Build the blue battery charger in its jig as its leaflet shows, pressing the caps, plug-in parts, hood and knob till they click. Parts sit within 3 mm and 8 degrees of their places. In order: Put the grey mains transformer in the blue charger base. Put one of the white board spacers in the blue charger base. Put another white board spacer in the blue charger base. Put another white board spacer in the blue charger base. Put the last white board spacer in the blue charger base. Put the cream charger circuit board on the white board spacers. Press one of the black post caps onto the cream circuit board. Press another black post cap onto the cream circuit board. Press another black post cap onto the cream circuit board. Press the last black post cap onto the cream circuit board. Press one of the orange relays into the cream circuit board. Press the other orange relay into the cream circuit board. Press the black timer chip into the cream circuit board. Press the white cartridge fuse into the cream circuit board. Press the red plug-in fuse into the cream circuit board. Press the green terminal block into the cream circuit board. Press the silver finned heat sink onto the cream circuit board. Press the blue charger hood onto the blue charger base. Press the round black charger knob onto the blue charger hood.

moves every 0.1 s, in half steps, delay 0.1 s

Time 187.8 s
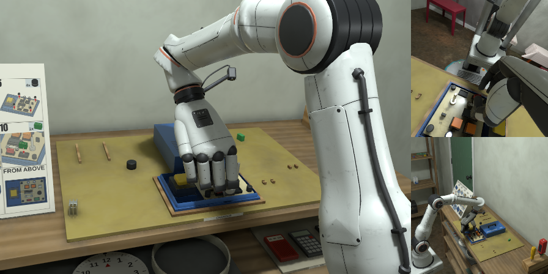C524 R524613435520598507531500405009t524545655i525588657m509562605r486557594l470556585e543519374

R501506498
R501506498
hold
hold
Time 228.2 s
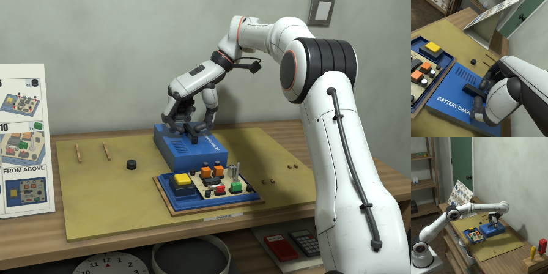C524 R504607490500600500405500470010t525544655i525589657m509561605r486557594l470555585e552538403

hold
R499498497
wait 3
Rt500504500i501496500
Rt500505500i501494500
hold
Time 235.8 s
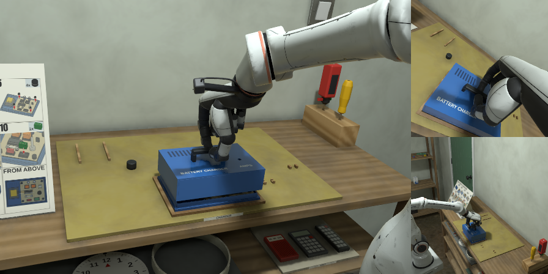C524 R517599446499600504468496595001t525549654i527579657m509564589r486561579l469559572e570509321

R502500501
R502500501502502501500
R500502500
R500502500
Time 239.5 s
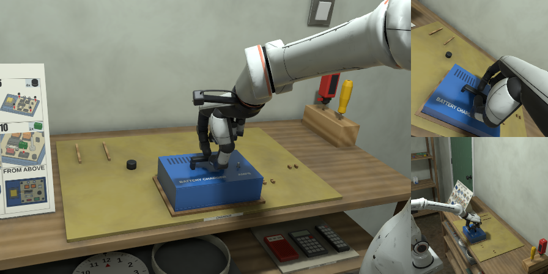C524 R517601447497600507469493595013t525542653i527588656m509563593r486559582l469558574e571509321

R453474523498498499500t499501501m500500509r500499507l500499505
R430486531496496499500t500502501i499500501r500500506l501500504
R417494537496498499500m499501503l501500502
R410496540498498499500m499500502r500500503l501500502
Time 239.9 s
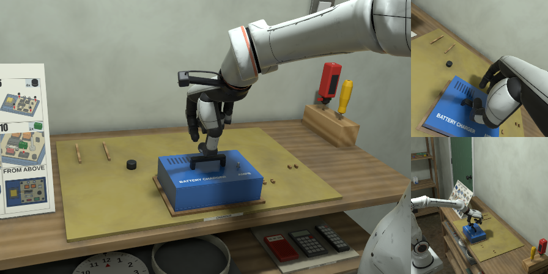C524 R506596452498600505467495594015t524541655i525593656m509562604r486557591l469556581e567508332

R410498540498498499500r500500503l500500502
R410502540497498501500m500500501r500500502l500500502
R412510539499496502500
R420528536499496502500l501499501
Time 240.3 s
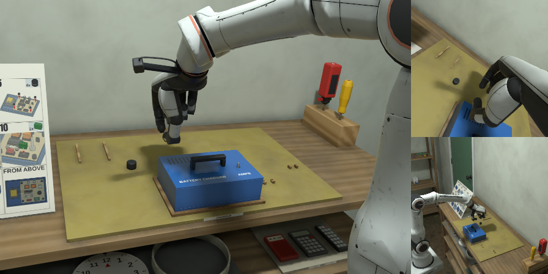C524 R483597462500600502465499594015t524541655i525593657m509562605r486557594l469556584e556509349

R431546529499498502500
R455560521499498502500
R479564511
R495554502
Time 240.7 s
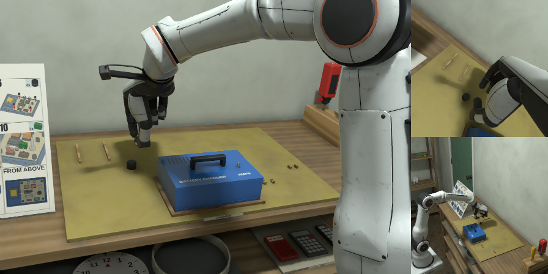C524 R473608467501600500464501593015t524541655i525593657m509562605r486557594l470555584e547512359

R501540498501500503500
R503520499
hold
R503498499
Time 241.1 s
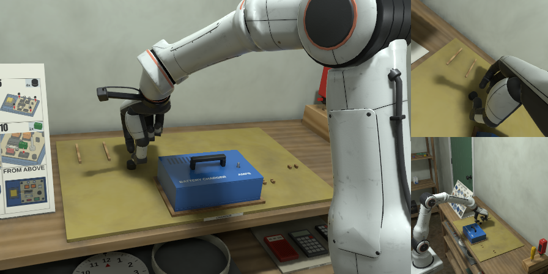C524 R472615467500600500464500593015t524541655i525593657m509562605r486557594l470555584e546513361

hold
hold
R501502498
R500508496
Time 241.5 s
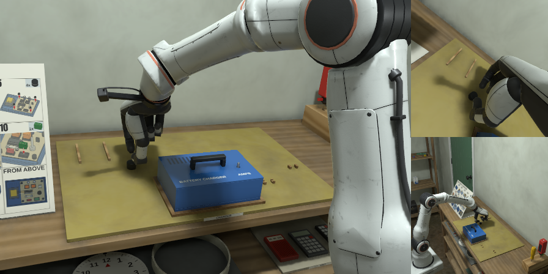C524 R472616467500600500464500593015t524541655i525593657m509562605r486557594l470555584e546513361

R500510496
R499508497
R501508498500502500500
R501510498
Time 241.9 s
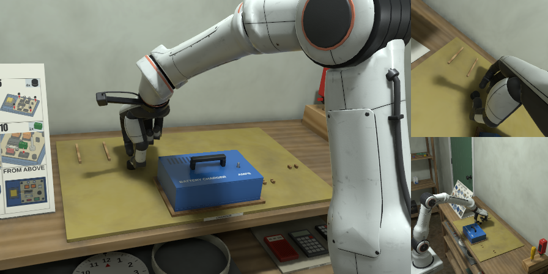C524 R472618467500600500465500594015t524541655i525593657m509562605r486557594l470555584e546513361

R501510498
R503510499502500501500
R503508499
R503506499
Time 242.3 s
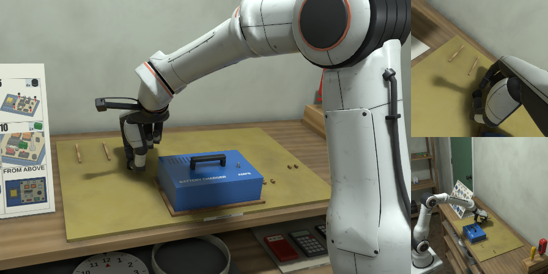C524 R472620467500600501465499594015t524541655i525593657m509562605r486557594l470555584e545513362

hold
hold
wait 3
R503496499
hold
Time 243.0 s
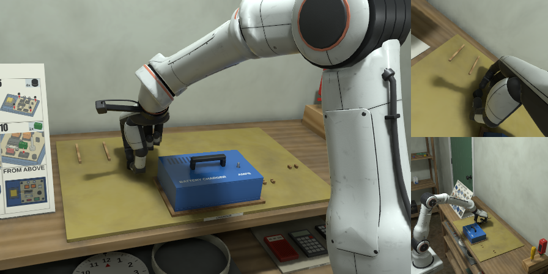C524 R472621467500600501465499594015t524541655i525593657m509562605r486557594l470555584e545513362

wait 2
Rt500505500i500495500
hold
Ri501494500
Rt500502500i501494500
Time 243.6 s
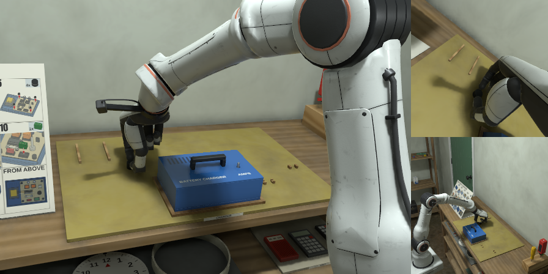C524 R472621467500600501465499594008t524546655i525588657m509562605r486557594l470555584e545513362

Rt500502500i501494500
Rt500499499i500498498
Rt500502498i500496497m500500498r500500497l500501498
Rt501506497i501493496m500500495r500500496l501500496
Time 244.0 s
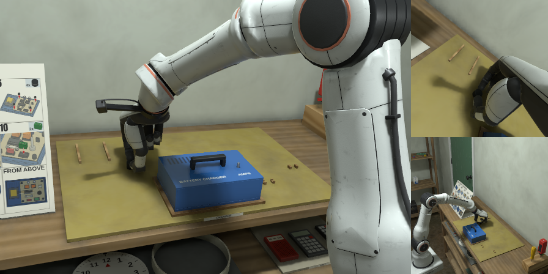C524 R472621467500600501465499594007t524545654i525585656m509562605r486557593l470556584e545513362

Rt501508497i501493497r500500496l501501496
Rt501509497i501492497m500500495r500500496l501501496
Rm500500496r500500496l501501496
Rm500500496r500501496l500501497
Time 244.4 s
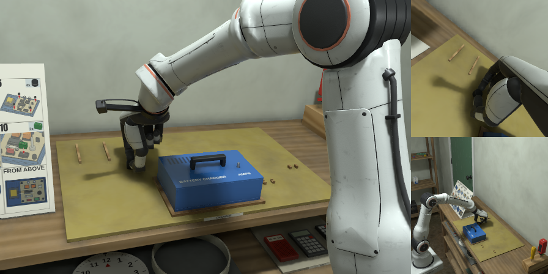C524 R472621467500600501465499594005t525546654i525584656m509562599r486557588l470557579e545513362

Rm500500496r500501496l500501497
R501494498m500500496r500501496l500501497
R503490499m500500496r499501496l500501497
R503478497m500501496r499501497l500501497
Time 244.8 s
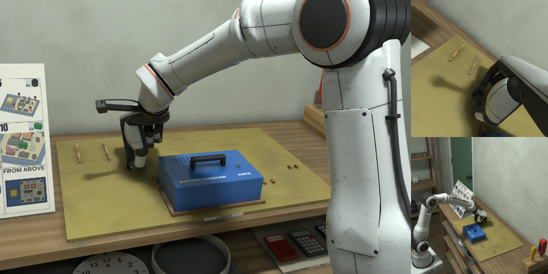C524 R472620467500600501465499594005t525547654i525584656m509562593r486558583l470558575e545513362

R503466497
R503446499m500502498r500502498l500501499
R502426501
R514412497
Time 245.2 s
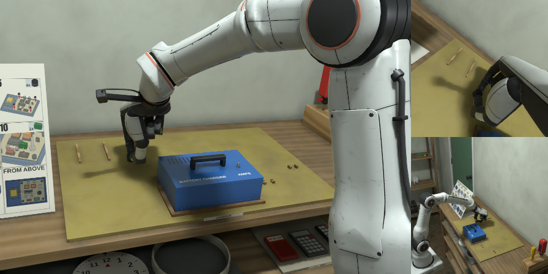C524 R472609467500600501465499594006t525547654i525584656m509564589r486560580l469560572e548512358

R535410488
R563426481
R587452475
R602480473498498499500
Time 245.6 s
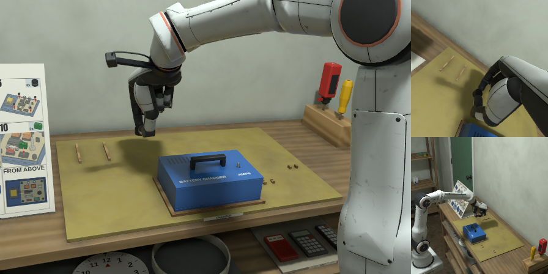C524 R484593463499600501465499594006t525547654i525584656m509564589r486560580l469560572e557509348

R608494471
R612500470
R610500469
R610500469
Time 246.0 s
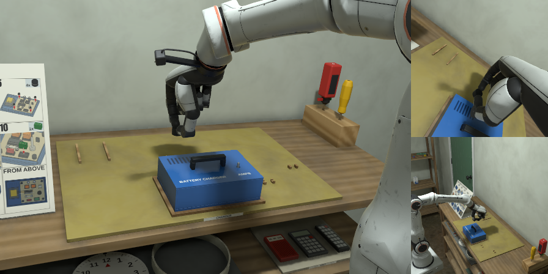C524 R505592457499600501464498593006t525547654i525584656m509564589r486560580l469560572e566508334

R608502471
R604510474
R593518476
R569528482
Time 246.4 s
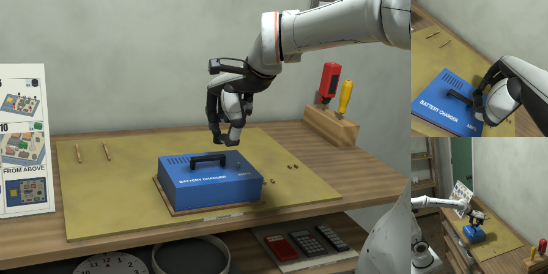C524 R527593451499600502464498593006t525547654i525584656m509564589r486560580l469560572e567509322

R538538489
R515532495
R507518498
R504504501499500497500
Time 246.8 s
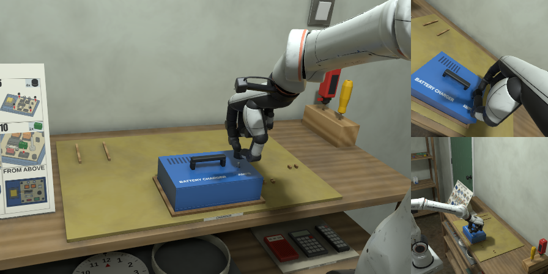C524 R534600449499600501464499593006t525547654i525584656m509564589r486560580l469560572e567509321

R502500501
hold
R501502498
R501508498502502501500
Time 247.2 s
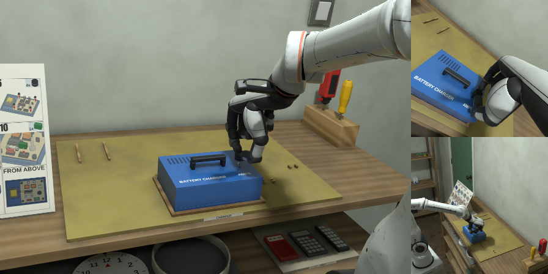C524 R535600449500600500464500593006t525547654i525584656m509564589r486560580l469560572e567509321

R501510498
R501508498
R500506500
R502504501
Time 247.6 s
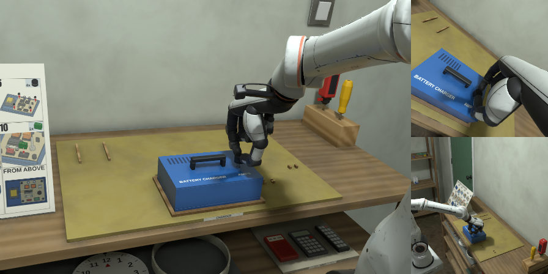C524 R535602449500600501465499594006t525547654i525584656m509564589r486560580l469560572e567509321

R502504501
R500504500
hold
hold
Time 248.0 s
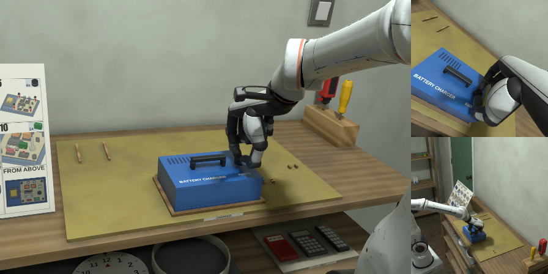C524 R535603449500600501465499594006t525547654i525584656m509564589r486560580l469560572e567509322

hold
hold
hold
R500500500
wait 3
R500504500t501511496i502489495r499501499
R500506500
R501508498t501512496i502488495
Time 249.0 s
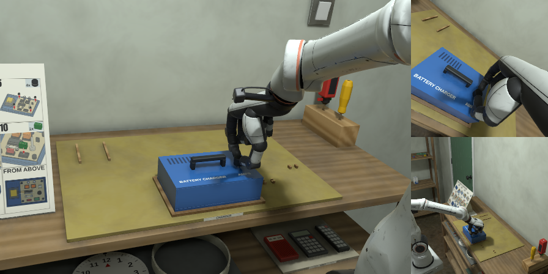C524 R534604449500600501465499594006t524547654i525584657m509564589r485561579l469560572e567509322

R501506498t501512495
R501506498
R501510498
R501514498
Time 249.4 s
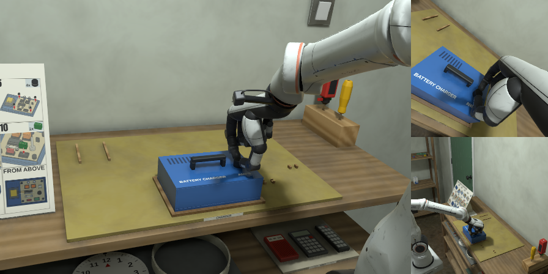C524 R534604449500600501465499593006t524547654i525584657m509564589r485561579l469560572e567509322

R501516498
R501518498
R501520498
hold
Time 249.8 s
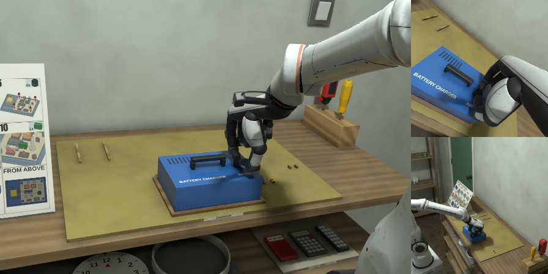C524 R534605449500600502465498594006t524546654i525584656m509564589r485561579l469560572e566509322

hold
R501508498500500500500t501507498i501493497
R500500500t500501500i500499500
R500498500t500499500i500501500
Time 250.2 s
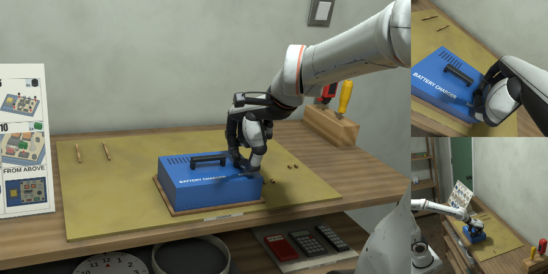C524 R534605449499600502465498594008t524545654i525584656m509564589r485561579l469560572e566509322

R500498500t500498500i500502500
R500494500t500498500i500502500
R500490500t500498500i500502500
R500480500t500493500i499509500m500499505r500499502l500499502
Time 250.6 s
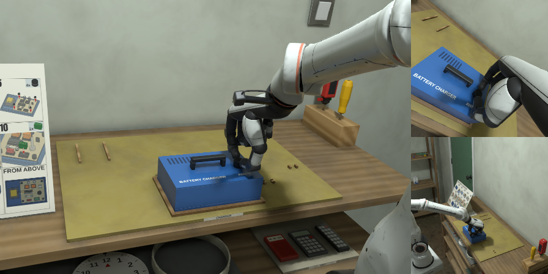C524 R534604449499600502465498594011t524543654i525586656m509564589r485561579l469560572e567509322

R500470500t498488503i498514500m500498510r500497509l501497507
R500454500t494485512i496517509m500498511r500499507l501498505
R502440501t497486518i497517519m500500508r500499504l501498507
R500428500t502483517i499512517m500500506r500500503l500500504
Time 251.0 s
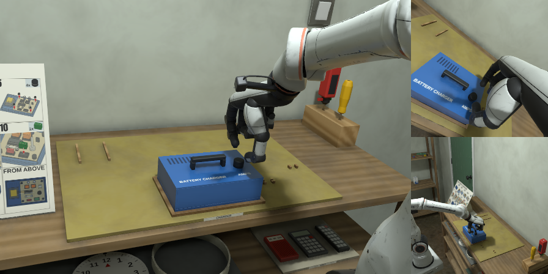C524 R534594449499600502465498594037t520526667i521608668m509562601r485559587l469557579e567509319

R500422500t502490510l500500502
R500424500i500505503r500500503l501500502
R502434501t500499501m500500501r500500503
R500452500t502499500r500500503l501500502
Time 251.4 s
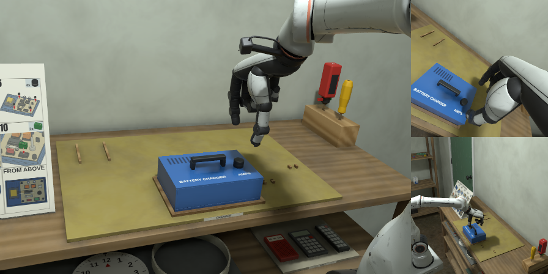C524 R534577449500600502465498594052t522516677i521617678m509562605r486558591l469556583e567510317

R500464500t499499500l501499502
R500482500r500499502
hold
hold
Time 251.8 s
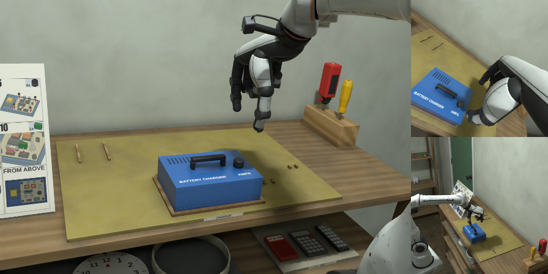C524 R534574449500600502465498594053t521515677i521617678m509562605r486557593l470555585e567510317

hold
hold
hold
R500498500
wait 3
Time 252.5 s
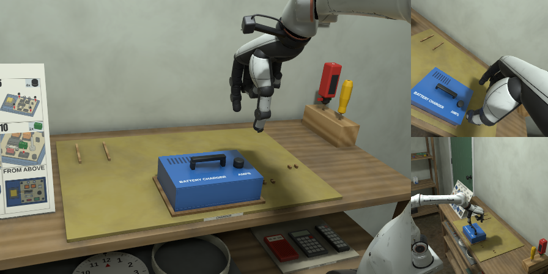C524 R534574449500600502465498594053t521515677i521617678m509562605r486557594l470555585e567510317

hold
hold
hold
hold
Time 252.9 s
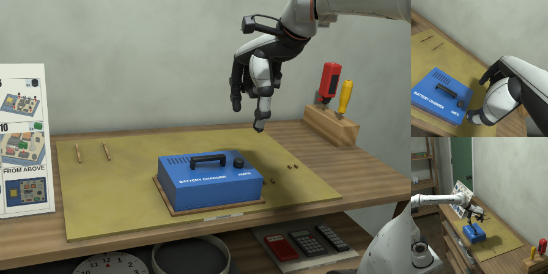C524 R534574449500600502465498594053t521515677i521617678m509562605r486557594l470555585e567510317

hold
hold
hold
hold
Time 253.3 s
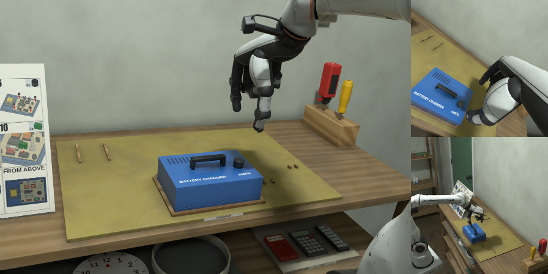C524 R534574449500600502465498594053t521515677i521617678m509562605r486557594l470555585e567510317

done
